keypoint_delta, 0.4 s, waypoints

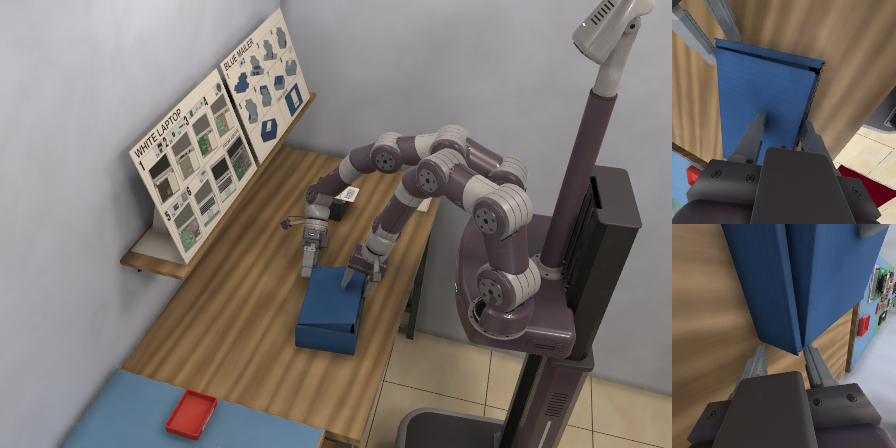R -23 1328 1431, -12 71 -69, -12 -70 -70, 50. L 107 1271 1326, -30 95 5, 94 30 -15, 52. Base. Camera 2174, 3 62 78, 100 -4 0

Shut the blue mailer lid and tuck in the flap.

R500500500500500500500500500 L497501501508499499507504499 B500500500
